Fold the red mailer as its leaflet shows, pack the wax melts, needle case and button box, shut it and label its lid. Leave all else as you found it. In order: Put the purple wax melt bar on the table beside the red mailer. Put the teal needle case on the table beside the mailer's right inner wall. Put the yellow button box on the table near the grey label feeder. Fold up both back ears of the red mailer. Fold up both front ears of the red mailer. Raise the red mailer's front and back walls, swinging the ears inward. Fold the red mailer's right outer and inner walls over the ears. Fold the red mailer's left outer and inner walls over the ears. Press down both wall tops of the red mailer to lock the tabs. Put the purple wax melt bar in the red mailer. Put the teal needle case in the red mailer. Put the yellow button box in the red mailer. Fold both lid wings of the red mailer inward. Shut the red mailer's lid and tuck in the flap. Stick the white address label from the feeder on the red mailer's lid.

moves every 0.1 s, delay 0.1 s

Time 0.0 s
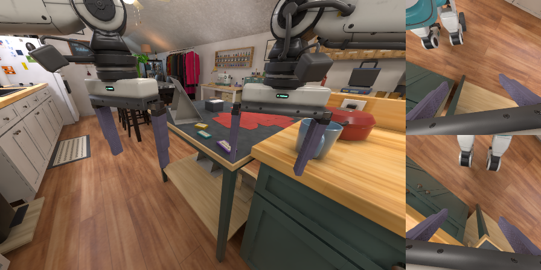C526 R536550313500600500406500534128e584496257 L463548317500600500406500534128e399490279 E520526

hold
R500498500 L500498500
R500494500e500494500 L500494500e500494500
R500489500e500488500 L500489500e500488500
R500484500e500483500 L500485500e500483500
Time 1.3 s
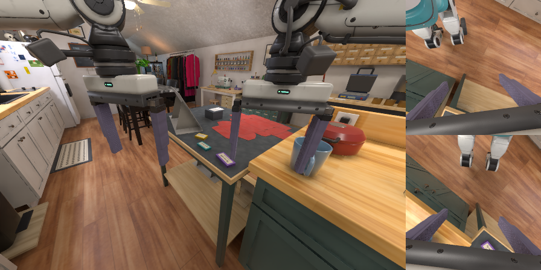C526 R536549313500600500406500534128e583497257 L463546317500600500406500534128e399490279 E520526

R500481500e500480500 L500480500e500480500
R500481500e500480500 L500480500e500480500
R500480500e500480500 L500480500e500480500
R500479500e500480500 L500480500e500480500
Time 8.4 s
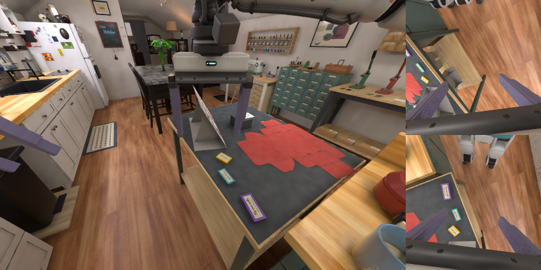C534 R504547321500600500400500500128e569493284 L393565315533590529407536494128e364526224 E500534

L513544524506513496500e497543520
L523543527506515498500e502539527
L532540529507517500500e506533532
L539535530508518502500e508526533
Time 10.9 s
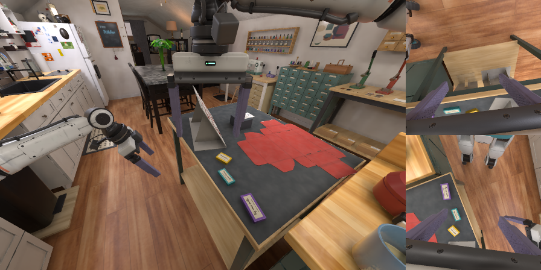C534 R504547321499600500400499501128e569493285 L449607353538591519455500590128e385552277 E500534

R482502491495505510500e506501500
R477501488494507513500e508503501
R472499485491508515500e509504502
R468495483489510517500e510505502
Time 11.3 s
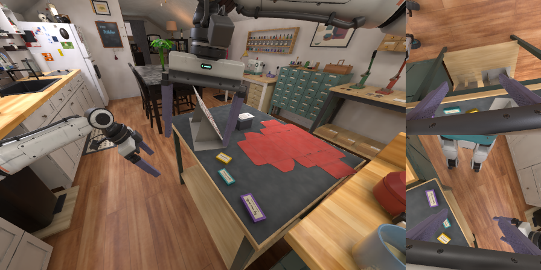C534 R496548316483598493402484509128e572494285 L449607353538591519455500589128e385552277 E500534

R465490482487513519500e513506501
R463485481484515521500e514507501
R462478483480517522500e516507501
R463471485477520523500e517508502
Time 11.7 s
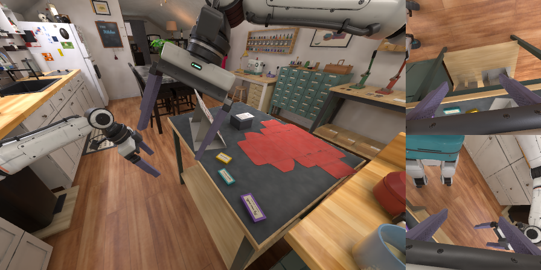C534 R480544308454587481414461533128e576496285 L449607353538591519455500589128e385552277 E500534

R465463490474522523500e519510501
R468457496470524523500e519511500
R474453505466525523500e519512500
R481450516462527523500e520512499
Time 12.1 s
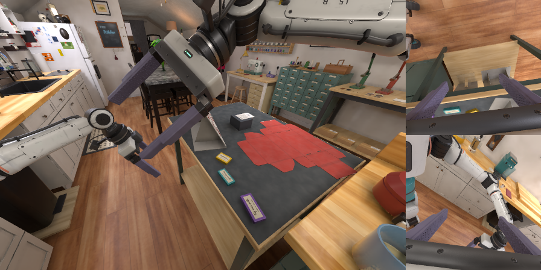C534 R464529304421555474447458574128e583500286 L449607353538591519455500589128e385552277 E500534

R489452527458528522500e520513499
R497460537455528520500e519513499
R502472545451528517500
R505488551447528515500
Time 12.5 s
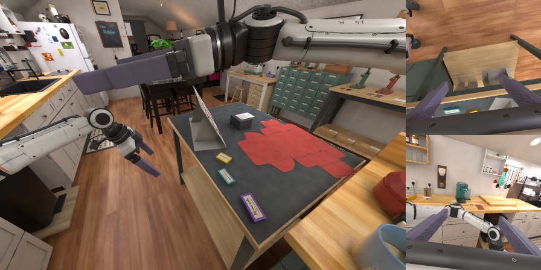C534 R459508315401514492493506600128e592504285 L449607353538591519455500589128e385552277 E500534

R507506554444528514500
R511522554442527513500
R517534553441527514500
R526541550442529515500
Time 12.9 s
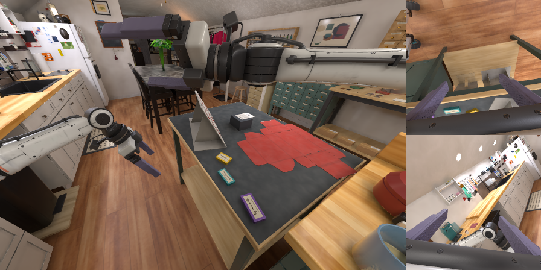C534 R462510338405502530519581556128e595509286 L449607353538591519455500589128e385552277 E500534

R536548544444530516500e508514502
R544554536446531517500e511514500
R548560526448532517500e512516499
R550564516450533516500e513516498
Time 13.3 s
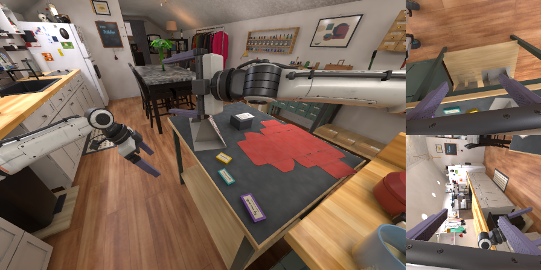C534 R477531358424521561499594466128e598515287 L449607353538591519455500589128e385552277 E500534

R550566504453533514500
R549566491456533511500
R550566481459533508500
R549565472461531505500e511515496
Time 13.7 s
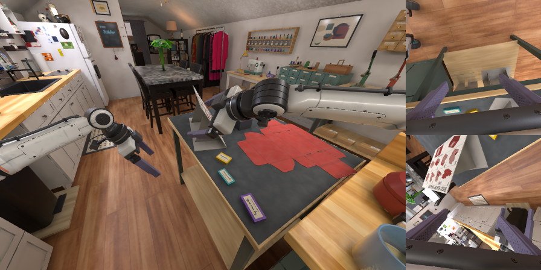C534 R500560360449555566452545425128e603523286 L449607353538591519455500589128e385552277 E500534

R548562465464529501500e511517496
R547558460468526497500e508517497
R545552456472523494500e510515495
R542545455475519493500e510516494
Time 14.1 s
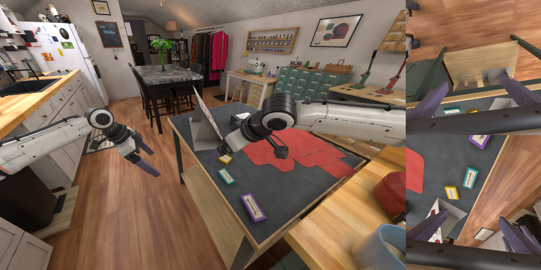C534 R521588345472585544419504442128e609530284 L449607353538591519455500589128e385552277 E500534

R538539457478515492500e508516495
R534532460481512492500e507513495
R529525464484509492500e505511496
R524519469486507493500e504510497
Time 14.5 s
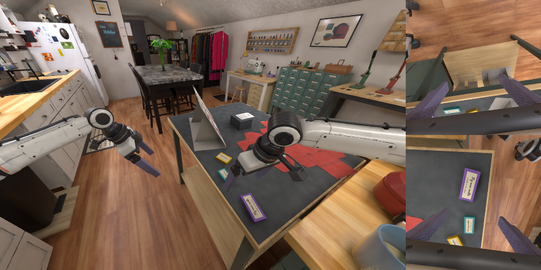C534 R538606325490598518407497464128e613537281 L449607353538591519455500589128e385552277 E500534

R518513476489505494500e503507498
R513508483493504496500e502504498
R508505490496502498500e502502498
R503502496498501499500e500500500
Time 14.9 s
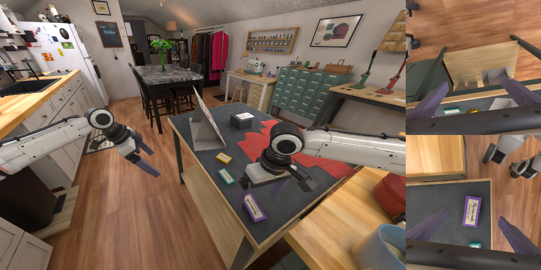C534 R547612314499600502404499473128e615541279 L449607353538591519455500589128e385552277 E500534

R500500499e499500501
Re499500501
hold
R500501501500500500460
